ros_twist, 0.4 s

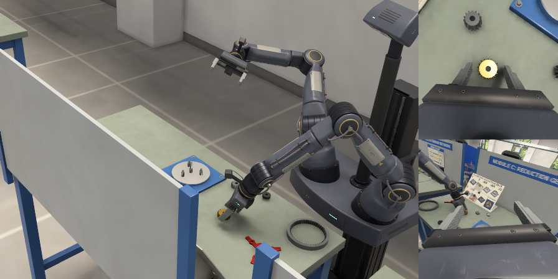R 315 -473 356, 78 63 -7, 61 -71 35, 110. L 542 -122 27, 32 -41 -86, -79 -61 0, 68. Base. Camera 1430 977 1208, -50 -68 -53, -83 56 5

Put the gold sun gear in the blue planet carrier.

right_twist: {linear: {x: 0.000, y: 0.000, z: 0.000}, angular: {x: 0.00, y: 0.00, z: 0.00}}
right_gripper: {position: 0.110}
left_twist: {linear: {x: 0.000, y: 0.001, z: -0.015}, angular: {x: -0.01, y: -0.01, z: 0.00}}
left_gripper: {position: 0.026}
cmd_vel: {linear: {x: 0.000, y: 0.000}, angular: {z: 0.000}}
